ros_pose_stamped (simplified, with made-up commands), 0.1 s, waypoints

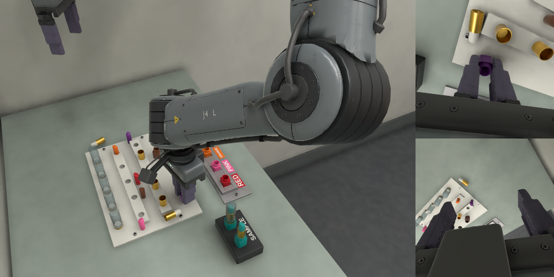R 534 22 264, 0 0 -100, 0 -100 0, 94. L 224 270 31, 0 1 -100, 68 -73 -1, 19. Base. Camera 108 760 668, 9 -72 -69, -99 -11 -1
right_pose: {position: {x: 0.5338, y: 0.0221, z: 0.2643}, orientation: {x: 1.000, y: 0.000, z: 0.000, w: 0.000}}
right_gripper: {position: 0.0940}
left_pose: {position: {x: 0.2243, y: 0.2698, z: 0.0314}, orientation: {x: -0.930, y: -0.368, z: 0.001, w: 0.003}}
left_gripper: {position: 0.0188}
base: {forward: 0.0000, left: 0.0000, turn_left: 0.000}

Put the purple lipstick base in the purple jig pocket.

right_pose: {position: {x: 0.5338, y: 0.0221, z: 0.2644}, orientation: {x: 1.000, y: 0.000, z: 0.000, w: 0.000}}
left_pose: {position: {x: 0.2243, y: 0.2505, z: 0.0514}, orientation: {x: -0.928, y: -0.372, z: 0.000, w: 0.003}}
left_gripper: {position: 0.0000}
base: {forward: 0.0002, left: -0.0001, turn_left: 0.001}
